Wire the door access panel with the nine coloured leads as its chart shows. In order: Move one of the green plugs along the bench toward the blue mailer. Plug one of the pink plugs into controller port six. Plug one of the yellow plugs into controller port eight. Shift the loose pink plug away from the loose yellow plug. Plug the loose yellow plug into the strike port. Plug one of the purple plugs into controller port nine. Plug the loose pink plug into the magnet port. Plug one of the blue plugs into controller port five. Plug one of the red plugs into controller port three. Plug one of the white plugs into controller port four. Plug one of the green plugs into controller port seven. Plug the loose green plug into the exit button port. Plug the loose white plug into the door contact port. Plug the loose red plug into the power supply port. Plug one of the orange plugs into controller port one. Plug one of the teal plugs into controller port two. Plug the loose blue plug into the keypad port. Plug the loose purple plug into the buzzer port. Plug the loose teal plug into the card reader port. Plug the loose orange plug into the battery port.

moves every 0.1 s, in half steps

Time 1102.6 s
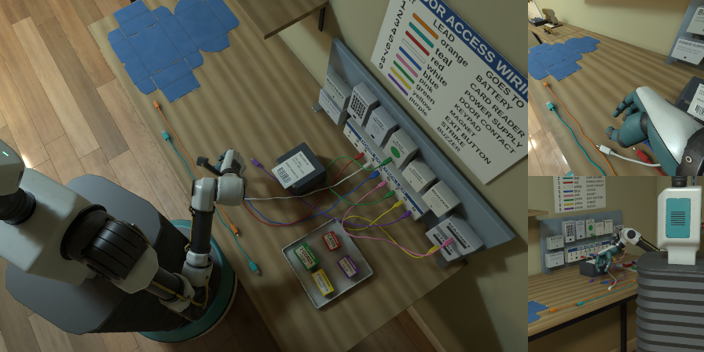C569 R450780363445579527552507585010t515529624i515565625m507543574r490540566l479539560e432773263

R461556459508508488500
R472542466503508490500
R482528477500506494500
R490520485
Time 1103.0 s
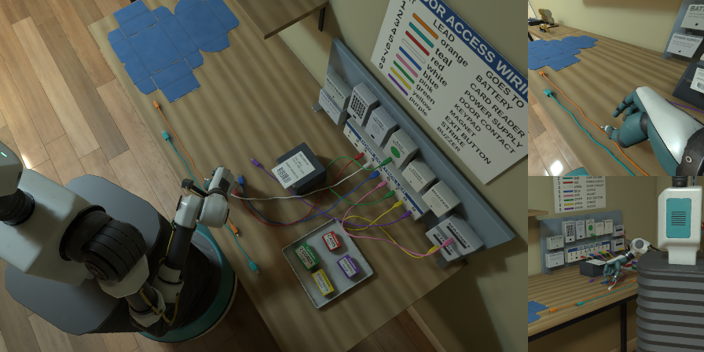C569 R444789356453582533557500582010t515529624i515565625m507543574r490540566l479539560e413773254

R495508493499502498500
hold
R497498503
hold
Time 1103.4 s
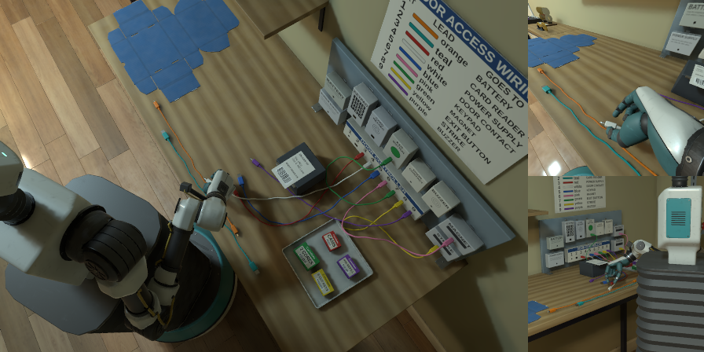C569 R443791355454582533558500582010t515529624i515565625m507543574r490540566l479539560e410772253

hold
R512506498t500502500i500498500
R524516491501498502500t500507498i501493498m500500499r500500499l500501499
R529524487499496503500t500503499i500497499m499500500r499500500l500501500
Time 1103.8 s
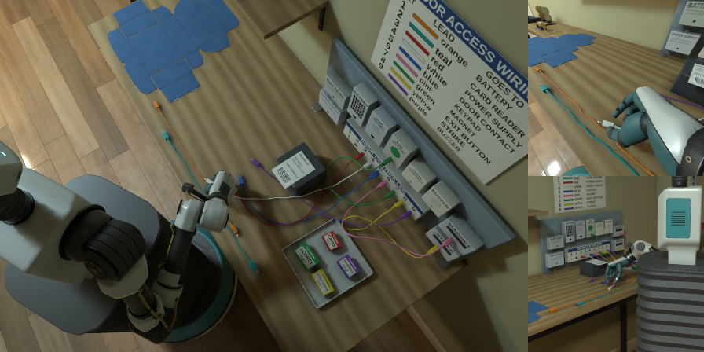C569 R445792354453582533557500582007t515531624i515563625m507543574r490540565l478539559e416771249

R524526489t501508498i501492498m500500498r500500498l500501498
R514522497t500499501i500501501m500500501r500500501l501500500
R504518500t501505499i501495499m500500499r500500499l501500499
R499512503t499494502i499506502m500500502r500500502l500500501
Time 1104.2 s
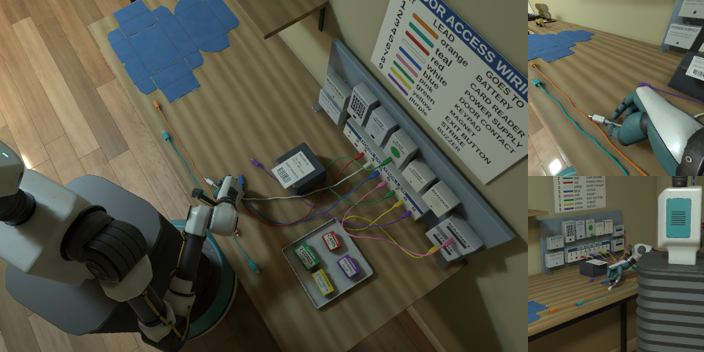C569 R449797352452582532556500583001t515535623i516559624m506543573r490540565l479539559e423768245

R497508503r500500501l500500501
R494504507
R488500509
R485500510
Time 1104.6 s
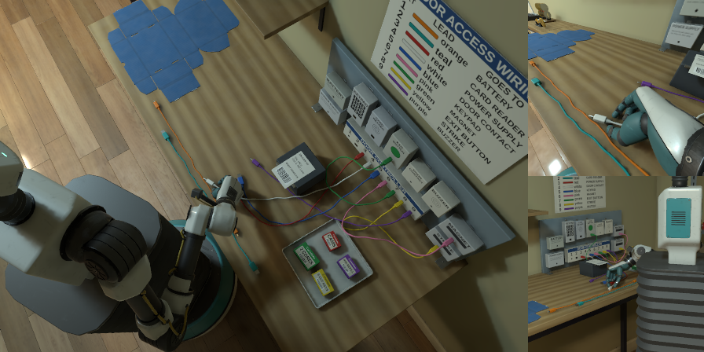C569 R448798353452582532556500583007t515532624i515563626m507543574r490540566l479539560e421769246

R482500514
R482502514
R483502513t500498500
R483502513
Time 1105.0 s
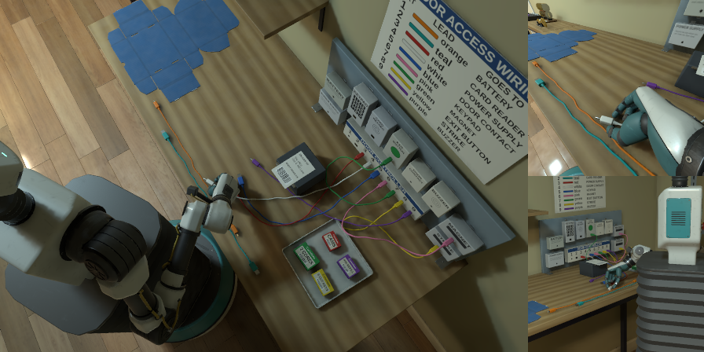C569 R445798355452582532556500583008t515531624i515563626m507543574r490540566l479539560e414771251

R485502512
R488502509t500498501
hold
hold
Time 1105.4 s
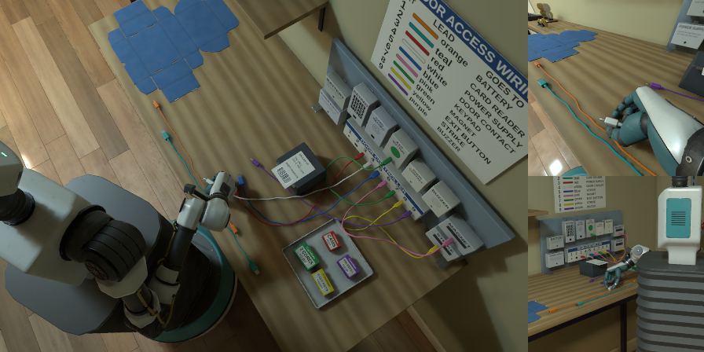C569 R443798356452582532556500583009t516530625i515563626m507543574r490540566l479539560e410773254

Rt499505500i500494500
Rt499506500
Ri501493500
Rt499506500i501493500
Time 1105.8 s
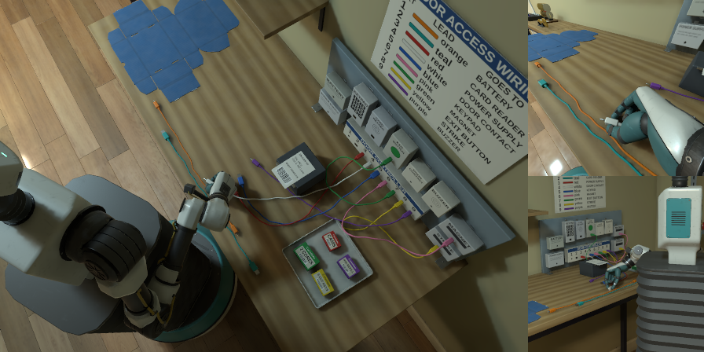C569 R443798356452582532556500583003t516533625i516559626m507543574r490540566l479539560e410773254

Rt499505498i501494498
Rt500512496i502489495m500500497r500501498l500500498
Rt501518493i503483492r500500497
Rt501519493m500500497l501500497
